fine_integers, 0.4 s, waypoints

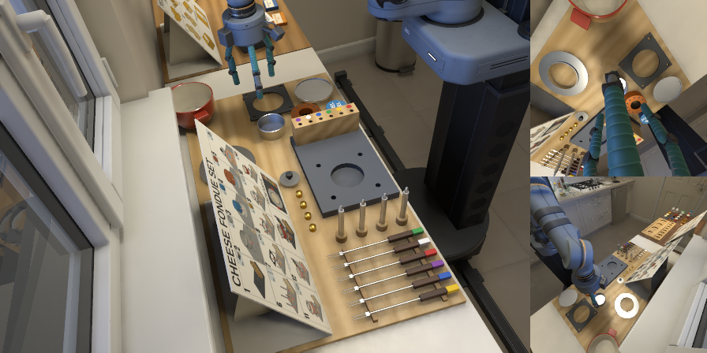R 568 -42 978, -1 0 -100, -4 -100 0, 95. Base. Camera 694 929 1662, -7 -68 -73, -96 24 -13
56777,-4224,97792,31395,-694,-126,9499,0,0,0

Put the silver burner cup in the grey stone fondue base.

54704,-2570,84786,31427,-1303,19,9500,-1,1,0
